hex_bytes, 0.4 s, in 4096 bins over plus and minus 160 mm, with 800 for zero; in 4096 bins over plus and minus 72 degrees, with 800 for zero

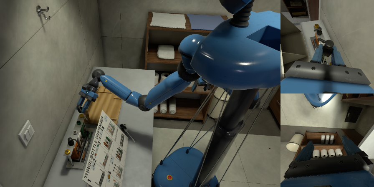R 473 1020 1179, -14 97 20, -97 -9 -22, 94. L -327 881 822, -44 65 -62, -83 -4 55, 31. Base. Camera 1979, 2 67 74, 100 -2 0

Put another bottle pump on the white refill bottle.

800800800800800800000B1E7A197181794C837CC6800800800
